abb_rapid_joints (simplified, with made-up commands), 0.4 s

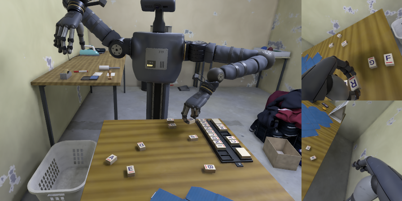R joints -7 132 30 113 111 -60 44, 478 -274 367, 0 0 -100, 100 0 0, 96, tips 15 -12 123, 21 106 124, 4 106 125, -13 107 122, -28 104 102. L joints 81 77 -97 136 70 -45 14, 388 197 65, 0 0 -100, -64 77 0, 31, tips 15 -23 124, 24 -69 125, 6 -69 126, -10 -41 58, -22 -41 53. Torso joints 648. Base. Camera 1180 111 465, -92 -12 -38, -14 99 3
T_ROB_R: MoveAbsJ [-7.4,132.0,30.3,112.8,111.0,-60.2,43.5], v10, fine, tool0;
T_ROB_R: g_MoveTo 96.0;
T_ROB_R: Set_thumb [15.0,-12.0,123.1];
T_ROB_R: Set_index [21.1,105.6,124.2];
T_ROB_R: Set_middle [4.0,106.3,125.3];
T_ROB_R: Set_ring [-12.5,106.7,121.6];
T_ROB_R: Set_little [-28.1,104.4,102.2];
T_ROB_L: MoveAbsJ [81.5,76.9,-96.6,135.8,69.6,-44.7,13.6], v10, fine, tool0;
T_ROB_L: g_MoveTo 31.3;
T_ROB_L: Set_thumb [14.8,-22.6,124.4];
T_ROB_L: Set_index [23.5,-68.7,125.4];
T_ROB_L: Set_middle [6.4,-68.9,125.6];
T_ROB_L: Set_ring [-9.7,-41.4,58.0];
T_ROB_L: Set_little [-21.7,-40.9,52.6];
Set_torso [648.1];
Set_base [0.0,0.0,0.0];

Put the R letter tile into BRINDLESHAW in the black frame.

T_ROB_L: MoveAbsJ [79.1,76.6,-94.5,137.4,54.9,-50.4,38.4], v60, fine, tool0;
T_ROB_L: g_MoveTo 16.3;
T_ROB_L: Set_thumb [15.3,-30.2,122.6];
T_ROB_L: Set_index [23.6,-64.3,124.6];
T_ROB_L: Set_middle [6.3,-65.3,124.1];
T_ROB_L: Set_ring [-9.7,-41.8,57.1];
T_ROB_L: Set_little [-21.4,-40.8,52.6];
